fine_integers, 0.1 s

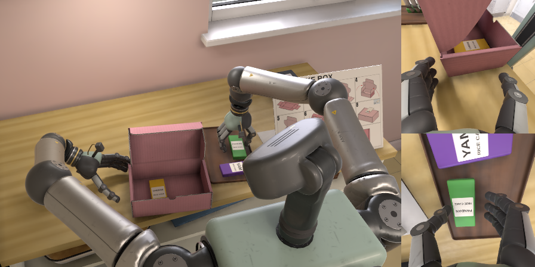R 673 -157 893, 0 0 -100, 18 98 0, 64, tips 0 -42 145, 23 40 147, 0 40 147, -23 40 147. L 597 260 906, -35 -77 -53, -91 41 1, 123, tips 0 71 145, 23 -70 147, 0 -70 146, -23 -69 146. Base. Camera -329 332 1920, 70 -25 -67, -31 -95 3
67291,-15661,89280,2862,31236,9,6401,0,-4175,14514,2303,4004,14690,0,3996,14673,-2303,3991,14677,59670,26021,90648,11963,-18515,6562,12340,0,7133,14494,2303,-6966,14657,0,-6977,14644,-2303,-6896,14642,0,0,0

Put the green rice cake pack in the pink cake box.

67338,-15263,89109,2870,31228,6,6412,0,-4199,14515,2303,3999,14688,0,3991,14671,-2303,3986,14676,59669,26019,90651,11961,-18516,6567,12369,0,7211,14463,2303,-6936,14616,0,-6949,14605,-2303,-6932,14632,3,-3,2
